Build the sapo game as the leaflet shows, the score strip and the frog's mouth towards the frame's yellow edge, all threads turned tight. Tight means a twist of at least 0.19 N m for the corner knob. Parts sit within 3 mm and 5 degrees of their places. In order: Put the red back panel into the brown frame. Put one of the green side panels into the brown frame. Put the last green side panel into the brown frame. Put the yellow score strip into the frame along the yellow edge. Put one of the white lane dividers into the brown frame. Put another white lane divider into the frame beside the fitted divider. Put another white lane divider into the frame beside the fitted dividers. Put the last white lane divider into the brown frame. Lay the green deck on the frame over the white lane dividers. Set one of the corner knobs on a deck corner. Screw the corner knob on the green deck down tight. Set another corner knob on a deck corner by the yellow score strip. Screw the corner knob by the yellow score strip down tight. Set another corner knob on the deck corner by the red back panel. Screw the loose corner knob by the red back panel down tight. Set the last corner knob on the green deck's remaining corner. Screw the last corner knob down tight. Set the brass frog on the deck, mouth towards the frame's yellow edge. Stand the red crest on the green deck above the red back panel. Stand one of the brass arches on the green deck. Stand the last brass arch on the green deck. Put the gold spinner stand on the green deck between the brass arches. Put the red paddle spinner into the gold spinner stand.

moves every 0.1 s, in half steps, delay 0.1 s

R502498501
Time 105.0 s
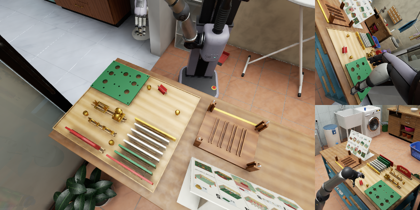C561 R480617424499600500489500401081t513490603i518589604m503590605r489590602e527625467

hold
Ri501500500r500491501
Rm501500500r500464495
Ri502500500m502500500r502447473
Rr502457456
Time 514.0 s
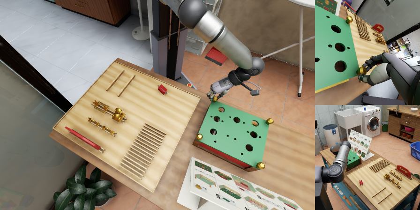C561 R560655346500600501400500494018t512522604i520554605m505552604r491536547e526577380

R501498498498578499500
hold
R498498499
hold
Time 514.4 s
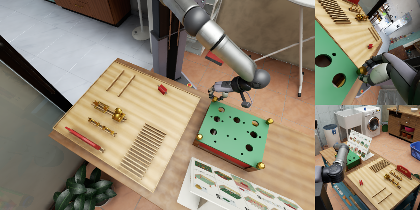C561 R561655346500600501410500544018t512523604i520555605m505552605r491536547e530584381

R498498499498502499500
hold
Rm500498500
R499498497498490499500t502505499i500498499m500499500
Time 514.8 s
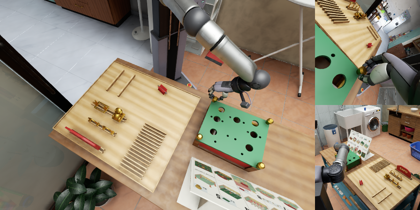C561 R561655346500600501411500546018t512523604i520555605m505552604r491536547e530584381

R499498497498472499500t499500500i500501500m500501500
R497498497498440499500t500498500i500502500m500502500
R497498497498404499500t500497500i500503500m500503500
R498500499500376500500t500497500i500503500m500503500
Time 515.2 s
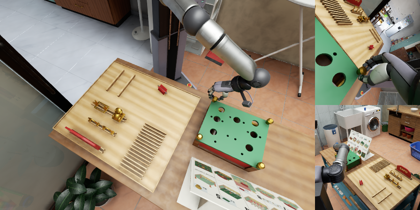C561 R561655346500600500407500536022t512521605i520556605m505553605r491536547e529583380

R500500500500360500500
R499498502500354500500
R499498502500352500500t501500500m500503500r500499503e429444494
R500498504500352500500r500498505
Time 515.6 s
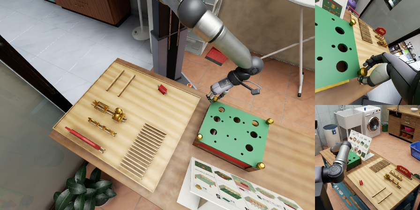C561 R560655345500600500405500468027t512518605i520559605m505556605r491536547e523574379

R502498505500352500500r500499505
R502498505501352498500t500501500m500501500
R502498505501352498500
R502498505501352498500
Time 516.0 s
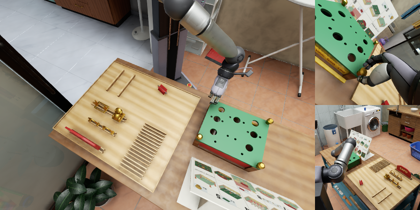C561 R560655345500600500457500410029t513518605i520559605m505559605r491534553e511566379

R504498506500350500500
R504498506500350500500
R502500505500350500500r500499501
R503502503499354497500i500501500r500499502
